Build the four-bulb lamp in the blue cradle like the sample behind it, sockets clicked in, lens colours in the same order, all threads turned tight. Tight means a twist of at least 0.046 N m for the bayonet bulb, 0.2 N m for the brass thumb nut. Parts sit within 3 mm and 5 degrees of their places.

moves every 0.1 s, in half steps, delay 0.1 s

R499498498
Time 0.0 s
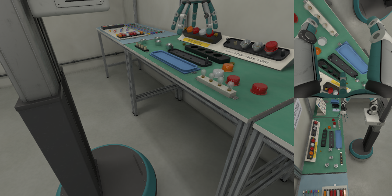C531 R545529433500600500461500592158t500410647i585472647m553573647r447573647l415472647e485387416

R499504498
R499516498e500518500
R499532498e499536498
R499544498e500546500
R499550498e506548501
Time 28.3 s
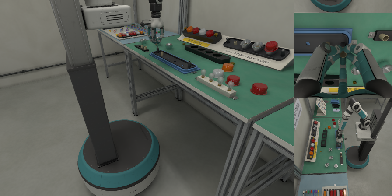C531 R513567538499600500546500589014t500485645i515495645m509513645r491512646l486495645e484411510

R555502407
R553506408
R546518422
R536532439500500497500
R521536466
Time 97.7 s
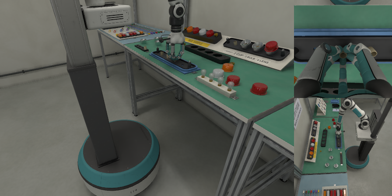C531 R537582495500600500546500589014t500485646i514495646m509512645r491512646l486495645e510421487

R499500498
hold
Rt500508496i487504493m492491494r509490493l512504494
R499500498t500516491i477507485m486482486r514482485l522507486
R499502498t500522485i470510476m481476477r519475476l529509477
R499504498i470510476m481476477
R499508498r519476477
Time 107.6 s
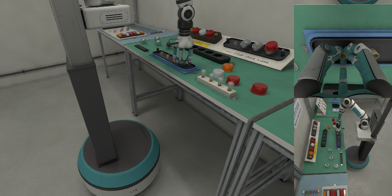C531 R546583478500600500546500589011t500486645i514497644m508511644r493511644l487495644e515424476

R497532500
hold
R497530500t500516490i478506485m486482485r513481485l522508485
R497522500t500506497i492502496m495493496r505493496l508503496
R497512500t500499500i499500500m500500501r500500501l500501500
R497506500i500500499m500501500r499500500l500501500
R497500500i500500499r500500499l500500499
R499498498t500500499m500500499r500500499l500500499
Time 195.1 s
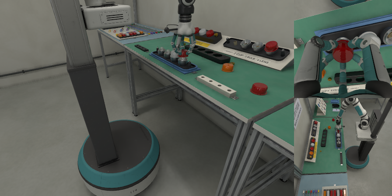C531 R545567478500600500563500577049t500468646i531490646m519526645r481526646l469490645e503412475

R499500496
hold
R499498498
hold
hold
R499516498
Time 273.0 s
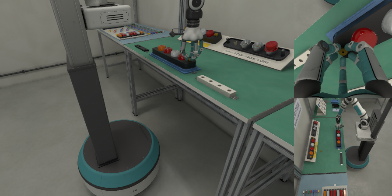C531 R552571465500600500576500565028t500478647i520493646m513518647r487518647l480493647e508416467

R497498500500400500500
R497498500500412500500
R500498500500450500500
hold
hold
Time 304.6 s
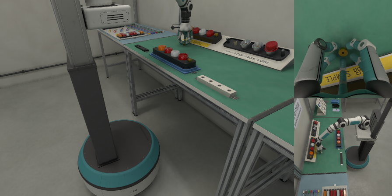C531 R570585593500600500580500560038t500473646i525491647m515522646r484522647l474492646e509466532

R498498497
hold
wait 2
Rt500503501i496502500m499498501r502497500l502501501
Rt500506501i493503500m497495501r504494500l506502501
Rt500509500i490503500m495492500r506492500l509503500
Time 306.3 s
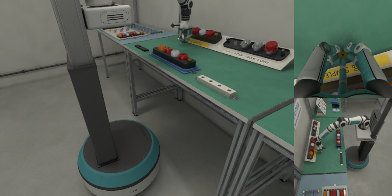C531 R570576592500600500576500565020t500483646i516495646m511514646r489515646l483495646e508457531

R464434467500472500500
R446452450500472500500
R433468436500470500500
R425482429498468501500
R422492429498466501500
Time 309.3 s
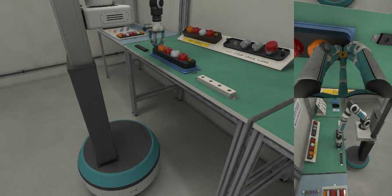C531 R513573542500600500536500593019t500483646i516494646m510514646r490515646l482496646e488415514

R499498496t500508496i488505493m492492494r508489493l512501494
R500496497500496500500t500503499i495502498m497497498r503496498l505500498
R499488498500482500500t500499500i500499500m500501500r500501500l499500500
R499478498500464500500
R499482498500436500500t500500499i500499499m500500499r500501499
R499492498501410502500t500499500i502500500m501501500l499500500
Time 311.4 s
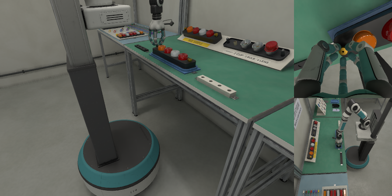C531 R513570542500600500422500437027t500478647i521493647m512517647r487518647l480493646e486413513

R500506497500518500500t500504500i497501500m498497500r502496500l502501501
R500512497500538500500t500505500i495501500m497496500r503495500l504501501
R500508497500566500500t500505500m497496500r503495499
R498502497500590500500t500501499i499500499m499499499r501498499l502500499
R498500497500600500500t500505497i494503496m495494496r505492495l507502496
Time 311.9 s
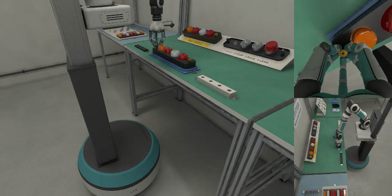C531 R514571542500600500407500462021t500482647i518494647m511515647r489516648l482494648e487414514

R498502497501604502500t500510494i489507493m491488491r509486491l514504492
R498502497501604502500t500513493i485509491m488485489r511483489l517506490
R498500497500604500500m489486490r510484489
R498500497500604500500l515506491
R498502497500604500500t500508496i491506495m493490494r507488493l510505494
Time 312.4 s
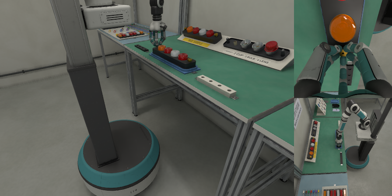C531 R513571542500600500423500564017t500484646i516494645m509513645r490514646l485494646e487414513

R498502497500604500500t500504498i497504498m497495497r503494497l504503498
R498504497500604500500
R498504497500602500500
R498504497500602500500
R498504497500604500500
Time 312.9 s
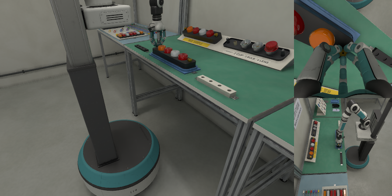C531 R513571542501600500511500599018t500483646i517494646m510514646r491514646l484494646e487414514

R498504497500604500500
R498504497501604502500
R498504497501604502500i495505497m497495497r502493496l504503497
R498504497500602500500
R499504498500602500500
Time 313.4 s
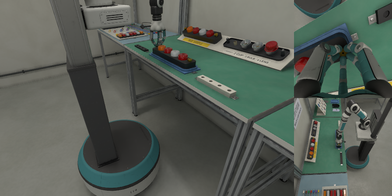C531 R513571542500600500589500545018t500483646i517494646m510514646r490514646l484494646e487414514

R499504498500604500500
R499502496500604500500
R499502496501604502500
R498504497501604502500
R498504497500604500500
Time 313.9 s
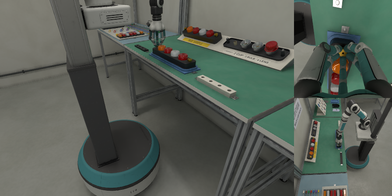C531 R513571542500600500587500450018t500483646i516495646m510514645r490514646l484494645e487414513

R498502497500602500500
R498504497500602500500
R499504496500604500500
R498502497500604500500m497494497r503493497l504503498
R498504497500604500500
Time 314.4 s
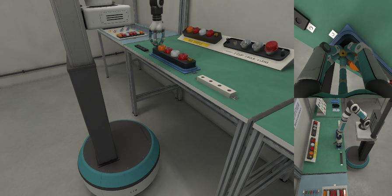C531 R513571542500600500506500400018t500483646i516495646m510514645r490514646l484495645e487414513

R498504497500602500500
R498504497500576500500
R498504497500534500500
hold
hold
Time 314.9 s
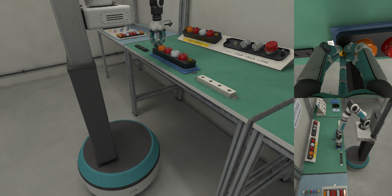C531 R513571542500600500445500417018t500483646i516495646m510514645r490514646l484495646e487414514

R498502497t500503498i496503498m498496498r502495498l503502499
R498498497500496500500t500501500i499501500m499499500r501498500l501501500
R498494497500482500500t500499500i501500500m500501500r500501500l499500500
R498490497500464500500
R498492497500434500500t500499500i501500500m501501500r499501500
R500496497500410500500t500497500i502499500m502502500r498502500l497499500
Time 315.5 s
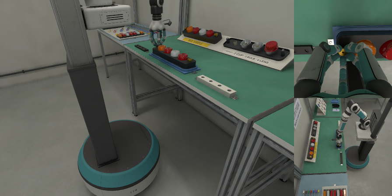C531 R513570542500600500457500410019t500482646i517495646m510514646r490515646l483495646e487413513

R500498497500400500500i503499500r498502500
R499498498500396500500t500497501i502499501m502502501l497499501
R499498498500396500500i502499501
R499498498500398500500r499501501
R500498497500398500500
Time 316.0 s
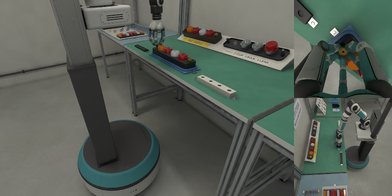C531 R513570542500600500547500412026t500479647i520494646m512517646r488517646l480494646e486413513

R500498497500396500500
R500498497501396502500
R499498498501398502500
R499498498500398500500
R499498498500396500500
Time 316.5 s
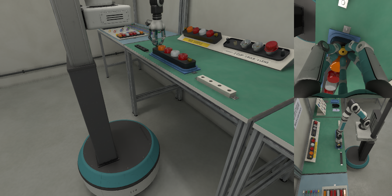C531 R513570542500600500599500490027t500478647i520493647m512517647r487518647l480493647e487413513

R499498498500396500500
R499498496500398500500
R498498497500398500500
R499498498500396500500
R499500498500396500500
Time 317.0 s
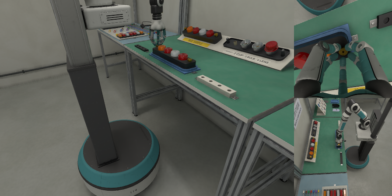C531 R513570542500600500555500583027t500478647i520493647m512517647r487518647l480493647e486413513

R500500497500398500500
R500498497500398500500
R499498498500396500500
R498498497500396500500
R498498497500398500500
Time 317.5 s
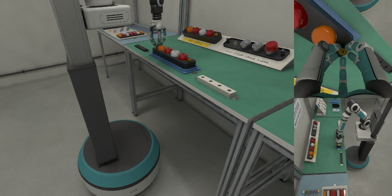C531 R513570542500600500460500592027t500478647i520493647m512517647r487518647l480493647e486413513

R500498497500398500500
R500498497500396500500
R499498498501396502500
R499498498501398502500
R500498497502398499500
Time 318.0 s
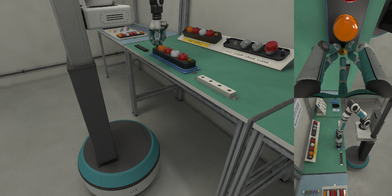C531 R513570542500600500402500518027t500478647i520493647m512517647r487518647l480493647e486413513

R498498497502396499500
R498498497500398500500
R499498498500424500500
R500500497500466500500
hold
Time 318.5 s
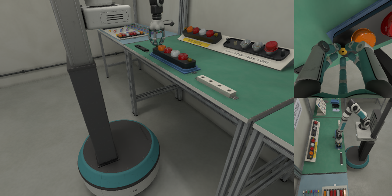C531 R513570542500600500419500441027t500478647i520493647m512517647r487518647l480493647e486413513

R499498498
Rt500501500r501499500
R499502498500510500500t500505500i496501500m498497500r503496500l503501500
R499510498500526500500t500506500i495502500m497496500r504495500l505501500
R499510498502554499500i495502500m497496500
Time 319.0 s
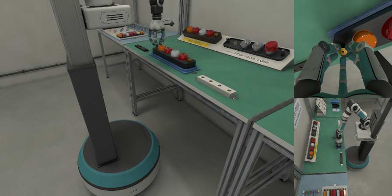C531 R513571542500600500418500443023t500481647i519494647m512516647r489516647l481494647e487414514

R499504498500582500500t500502499i498501499m499498499r502498498l502500499
R498502497500600500500t500506496i491503495m495492495r505491494l507502496
R498504497500604500500t500507496m494493494l507503495
R498504497500604500500t500506497i493503496m495494496r504493496l505502497
R498502497500604500500m496495497l504502498
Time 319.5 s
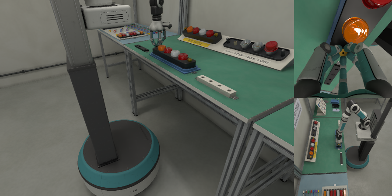C531 R513571542500600500403500523018t500483646i516494646m510514646r491514646l484495645e487414514

R498502497500604500500
R498504497500604500500
R498504497500606500500
R498502497500606500500
R496502498500604500500
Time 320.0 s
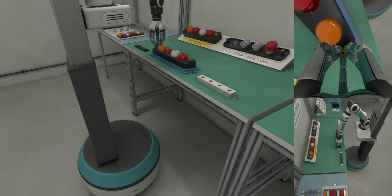C531 R513571542500600500466501594018t500483646i516494646m510514646r490514646l484495646e487414514

R496504498500604500500
R498504497503604500500i495504497r503493497
R499502498503604500500
R499504498500604500500
R499504498500604500500
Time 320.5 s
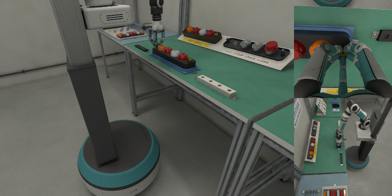C531 R513571542500600500551500586018t500483646i516495646m510514646r490514647l484494646e487414514

R499502498500604500500
R499504498500606500500
R499504498500604500500
R499504498502604499500r505493496
R499504498502604499500
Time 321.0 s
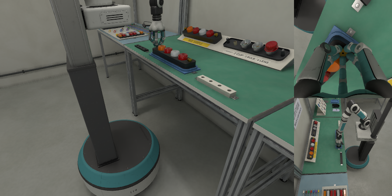C531 R513571542500600499600500504018t500484646i516495646m510514646r489514647l484494646e487414514

R499504498501604502500
R500504497501606502500
R500504497500606500500
R498504497500604500500
R498504497500604500500
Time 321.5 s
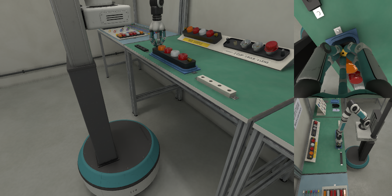C531 R513571542500600500558500419018t500484646i516495646m510514646r490514647l484495646e487414514

R498504497500604500500
R498504497500604500500
R499504496500604500500
R498504497500592500500
R498504497500552500500
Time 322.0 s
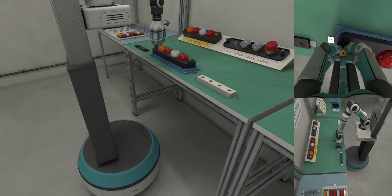C531 R513571542499600500456500410018t500484646i517495646m510514646r490514647l484495646e487414514

R498504497500516500500m497494497l503502499
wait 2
R498502497t500503498i496502498m498496498r503495497l502501499
R498498497500498500500t500501500i499500500m499499500r501499500l501500500
R498494497500484500500t500499500i501500500m500501500r500501500l499500500
R499490496500464500500m500501500r499501500
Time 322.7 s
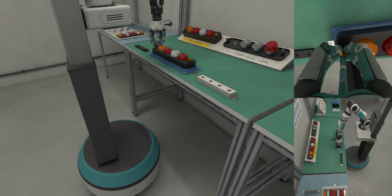C531 R513571542500600500445500416019t500483647i517494646m511515647r490515647l484494646e487414513

R499492496500434500500t500499500i501500500m501501500l499500500
R499496498500410500500t500497500i503499500m502502500r498503500l497499500
R499498498500400500500t500496500m502502500r498503500l497499500
R499498498500396500500r498502500l497499500
R500498497502396499500
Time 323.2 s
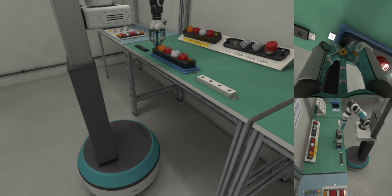C531 R513570542500600500507500400024t500480646i519494646m512516646r489517647l482494646e486413513

R500498497502398499500
R500498497500398500500
R499498498500396500500
R499500498500396500500
R499500498500398500500
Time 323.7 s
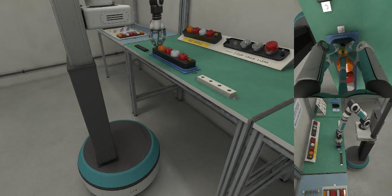C531 R513570542500600500592500460027t500479646i520494646m512517646r487517647l480494646e486413513

R499498498500398500500
R500498497500398500500
R499498496500396500500
R499498498500396500500
R499498498500398500500
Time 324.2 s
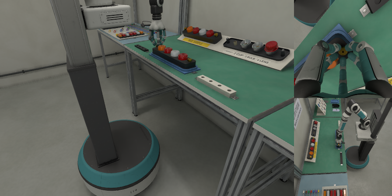C531 R513570542500600500589500546027t500479646i520494646m512517646r487517647l480494646e486413513

R499498498500398500500
R500498497500396500500
R500498497500396500500
R499498498500398500500
R498498497500398500500
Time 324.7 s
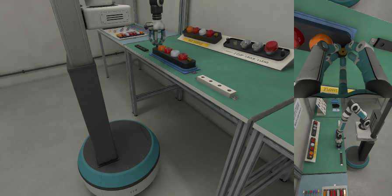C531 R513570542500600500510500599027t500479646i520494646m512517646r487517647l480494646e486413513

R498498497500396500500
R499500498500396500500
R499500498500398500500
R500498497500398500500
R500498497500398500500
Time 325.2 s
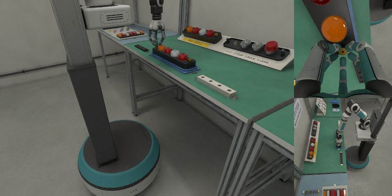C531 R513570542500600500417500556027t500479646i520494646m512517646r487517647l480494646e486413513

R499498498500396500500
R498498497500396500500
R499498496502398499500
R500498497502398499500
R499498498500424500500
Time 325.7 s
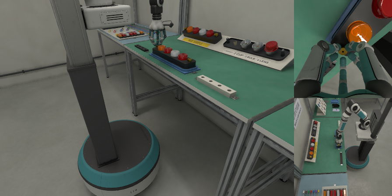C531 R513570542500600500408500462027t500479646i520494646m512517646r487517647l480494646e486413513

R499498498500466500500
hold
hold
R500506497500518500500t500502500i499500500m499499500r501498500l501500500
R499512496500538500500t500505500i496501500m497496500r503496500l504501500
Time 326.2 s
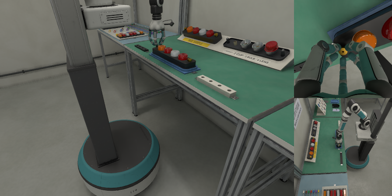C531 R513570542500600500419500442027t500479646i520494646m512517646r487517647l480494646e487414513

R499510496500566500500
R498502497500590500500t500504500i496501500m497496500r503496499l504501500
R498502497501602502500t500502499i500503500m497497498r502495498l503501499
R498502497501604502500t500507496i495506496m493492494r506489494l509503495
R498502497500604500500t500512493i489508492m489487489r509484489l515505490
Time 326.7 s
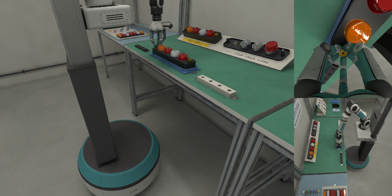C531 R513572542500600500401500513021t500482647i516493646m511515647r490516647l482494647e487415514

R498502497500606500500t500512493i486508490m489486489r510483488l516505490
R498502497500606500500
R498502497500604500500t500507496i492505496m493492495r506489494l508504496
R498504497500604500500t500503498i499503500m497497498r502494497l502502499
R499506496500604500500i497502499m498497499r503496498l503502499
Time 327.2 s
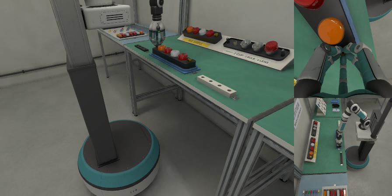C531 R513571542500600500448500585012t500488643i514494644m509512644r492512645l486494644e487414514

R499506496500604500500
R499508496500604500500t500499501r502496498l502502499
R499508496500604500500
R498508497500604500500
R498508497500604500500
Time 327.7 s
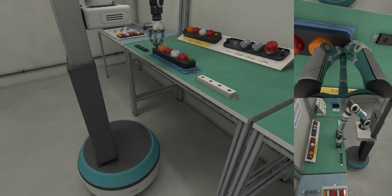C531 R513571542500600500551500586012t500487644i514494644m509511645r492512645l486495644e487414514

R499508496500604500500
R499508496500604500500
R498508497500604500500
R498508497500604500500
R499508496500604500500t500501500i496503497m497496497r503495497l504502497
